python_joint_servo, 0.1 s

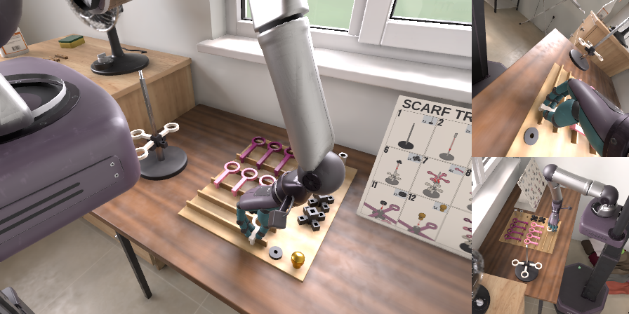R joints 1 88 -27 93 -101 -62 -6, 353 -61 43, -4 -2 -100, -21 98 -1, 7, tips 15 35 125, 24 57 125, 6 58 125, -10 40 61, -21 40 55. Torso joints 892. Base. Camera 51 -325 563, 55 57 -61, 70 -71 -3
arm.servo_j([0.025, 1.528, -0.467, 1.632, -1.771, -1.089, -0.106])
arm.gripper.move(0.007)
arm.move_thumb(0.015, 0.035, 0.125)
arm.move_index(0.024, 0.057, 0.125)
arm.move_middle(0.006, 0.058, 0.125)
arm.move_ring(-0.010, 0.040, 0.061)
arm.move_little(-0.021, 0.040, 0.055)
torso.move(0.892)
base.move(0.000, 0.000, 0.000)

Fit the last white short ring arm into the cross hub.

arm.servo_j([0.025, 1.523, -0.468, 1.636, -1.773, -1.091, -0.106])
arm.gripper.move(0.000)
arm.move_thumb(0.017, 0.049, 0.120)
arm.move_index(0.022, 0.050, 0.122)
arm.move_middle(0.006, 0.052, 0.122)
arm.move_ring(-0.010, 0.041, 0.058)
arm.move_little(-0.021, 0.040, 0.053)
